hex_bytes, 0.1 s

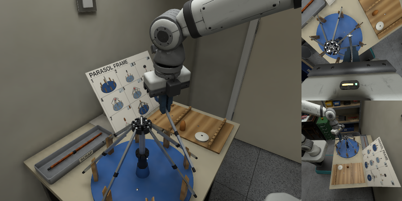R 44 289 454, 1 98 18, 92 -8 39, 5. Base. Camera 537, 0 50 86, 100 -1 0

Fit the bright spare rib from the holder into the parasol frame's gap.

76F72F795800881887FFF800800800
